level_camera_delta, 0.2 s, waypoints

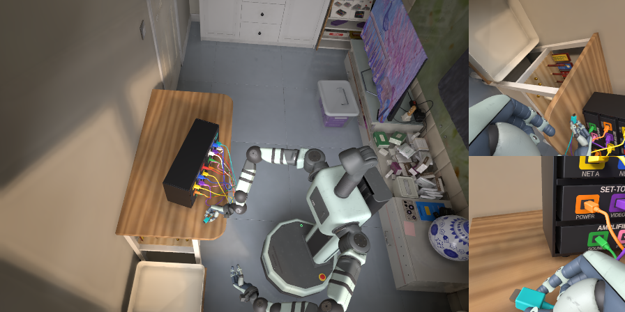R -56 1621 654, -56 66 -50, -66 0 75, 8, tips 13 24 105, 13 52 106, 6 37 55, -8 34 50. L 86 1472 358, -25 -18 95, 52 -85 -2, 15, tips 12 -20 105, 13 -59 106, 6 -37 62, -8 -34 55. Base. Camera 1658, 5 83 55, 100 -5 0

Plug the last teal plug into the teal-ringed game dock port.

R501485499500500500492t500509498i501491498m500500500r500500499 L500500500500500500501t500500500m500500501r500500500 B500500500
